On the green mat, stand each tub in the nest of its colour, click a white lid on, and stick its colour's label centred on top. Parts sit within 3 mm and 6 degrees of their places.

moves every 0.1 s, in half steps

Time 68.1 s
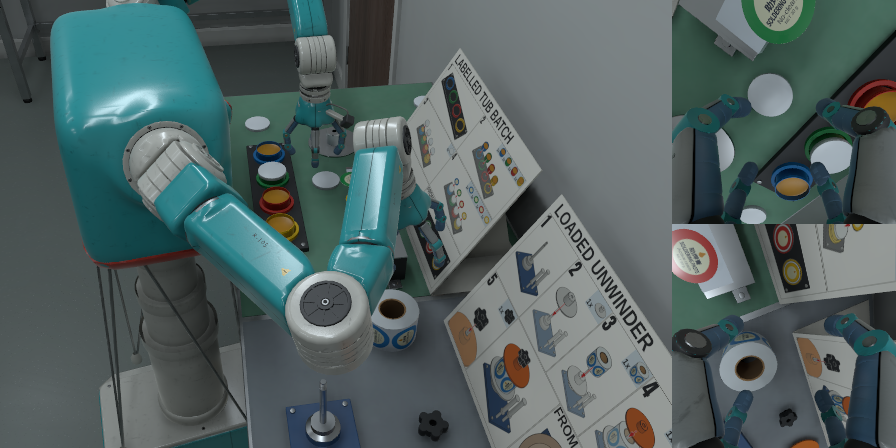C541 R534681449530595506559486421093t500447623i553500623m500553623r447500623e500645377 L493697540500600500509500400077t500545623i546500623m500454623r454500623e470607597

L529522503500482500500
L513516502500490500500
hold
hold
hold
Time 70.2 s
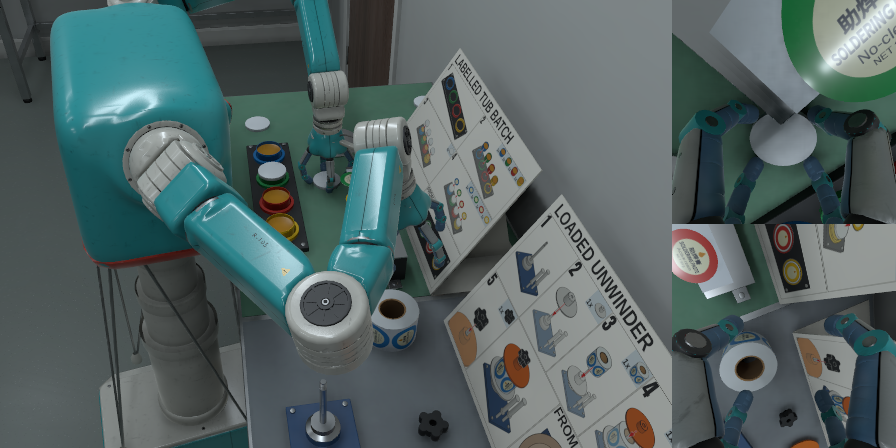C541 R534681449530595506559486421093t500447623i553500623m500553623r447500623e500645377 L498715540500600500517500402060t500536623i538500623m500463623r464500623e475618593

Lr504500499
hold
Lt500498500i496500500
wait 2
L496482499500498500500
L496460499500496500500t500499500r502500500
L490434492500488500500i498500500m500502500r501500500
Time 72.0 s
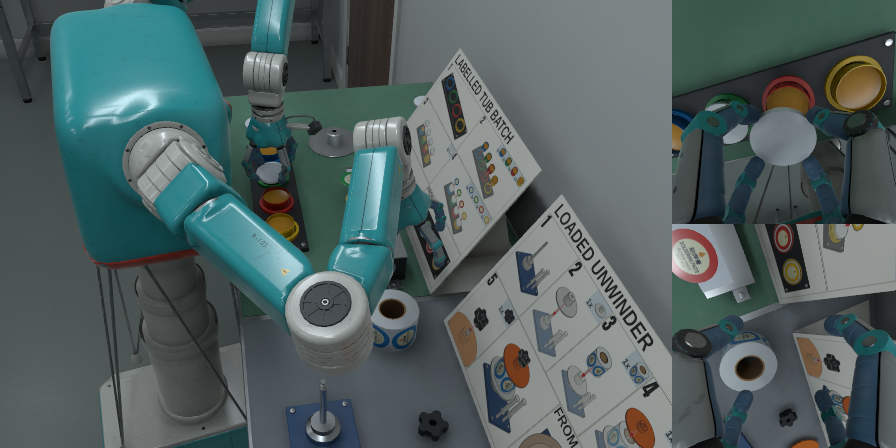C541 R534681449530595506559486421093t500447623i553500623m500553623r447500623e500645377 L470695517500600500564500423058t500535623i536500623m500464623r465500623e471596573

L493500495t500499500
Lr501500500
hold
L502500500
L508516500m500501500
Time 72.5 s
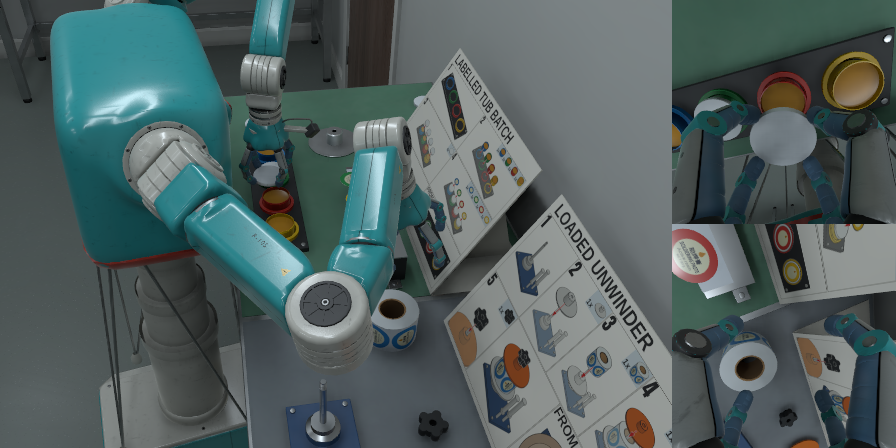C541 R534681449530595506559486421093t500447623i553500623m500553623r447500623e500645377 L470695516500600500564501424058t500535623i536500623m500464623r465500623e472597572

L514534499
L516544499
L512544498498500498500m500502500
L506532499
L500518500i499500500m500501500
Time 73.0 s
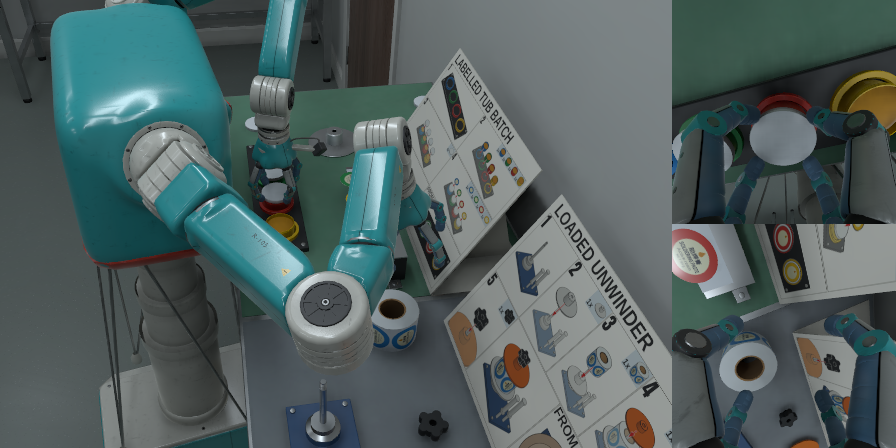C541 R534681449530595506559486421093t500447623i553500623m500553623r447500623e500645377 L473706516500600500564500423058t500535623i536500623m500464623r465500623e475604570

L498508498t500499500r501500500
Lt500501500i501500500m500499500r499500500
Lt500503500i502500500m500497500r498500500
L500498500t500504500i503500500m500496500r497500500
Lm500498500r497500500
Li501500500m500499500
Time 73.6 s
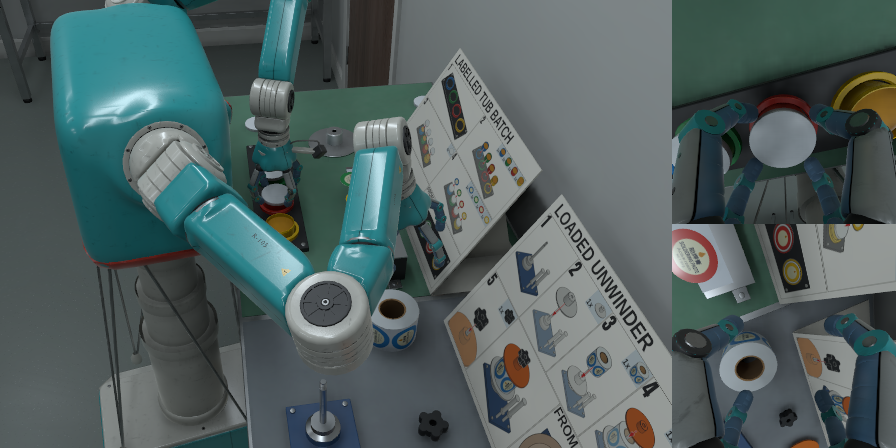C541 R534681449530595506559486421093t500447623i553500623m500553623r447500623e500645377 L473707516500600500564500424064t500539623i539500623m500461623r462500623e476605569

Lr498500500
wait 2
L498486500
L498478500t500496500i496500500m500504500r504500500
L498484500t500488500i488500500m500512500r512500500
Lt500488500i488500500m500512500
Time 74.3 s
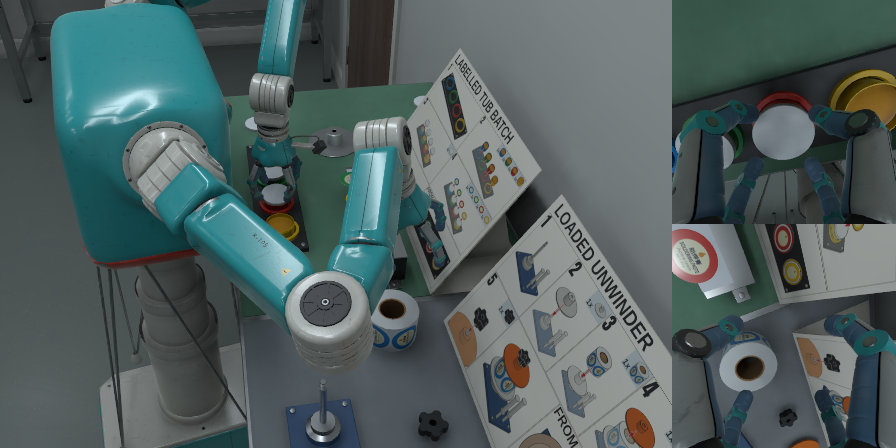C541 R534681449530595506559486421093t500447623i553500623m500553623r447500623e500645377 L473704516500600500564500424057t500535623i536500623m500465623r464500623e475603570

L500496498m500508500
Lt500489496i485500495m500515495r515500495
Lt500497500i497500500m500503500r503500500
Lt500491497i488500496m500513496r512500496
Lt500483492i476500487m500524487r523500488
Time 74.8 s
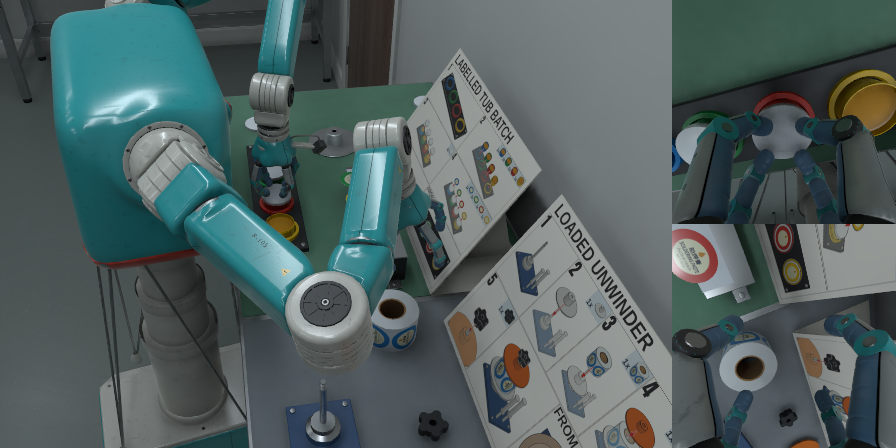C541 R534681449530595506559486421093t500447623i553500623m500553623r447500623e500645377 L473704516500600500564500424031t500522622i522500622m500478622r478500621e475603570

L498500500t500503501i503500501m500497501r497500501
L498504500i510500504r490500504
L498510500
L500514500t500505502r492500503e502504487
L500516498e504508487
